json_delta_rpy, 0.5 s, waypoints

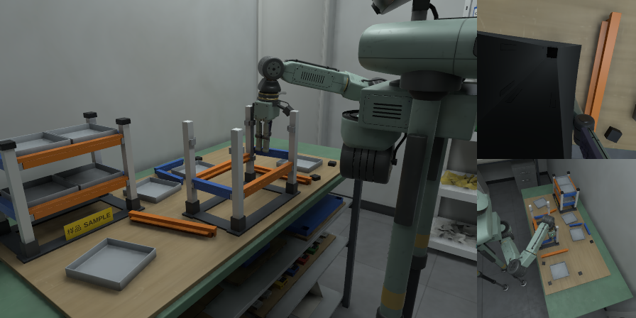R 584 -103 152, 8 0 -100, 11 -99 1, 15. Base. Camera 1 809 461, 57 -76 -31, -80 -60 -1

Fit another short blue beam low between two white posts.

{"arm": {"position": {"x": -0.1, "y": 12.4, "z": -3.5}, "rotation": {"roll": 0.2, "pitch": -0.2, "yaw": -6.5}, "grip": 0.07}, "base": {"forward": 0.2, "left": -0.5, "turn_left": 0.0}}
